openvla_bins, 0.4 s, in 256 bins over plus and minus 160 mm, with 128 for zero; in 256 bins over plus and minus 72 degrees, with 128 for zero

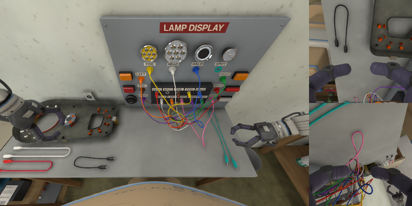R 346 152 528, -78 34 53, -35 47 -81, 29, tips 0 -23 130, 0 22 131. L -348 98 440, 29 58 76, -13 -77 63, 26, tips 0 22 130, 0 -21 131. Base. Head 0 50. Camera 1472, 0 -64 -77

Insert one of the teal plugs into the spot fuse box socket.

130 156 116 142 95 86 58 128 128 128 128 128 128 128 128 128 128 128 128 53 128 128 128 128 128 128 128 128 128 128 128
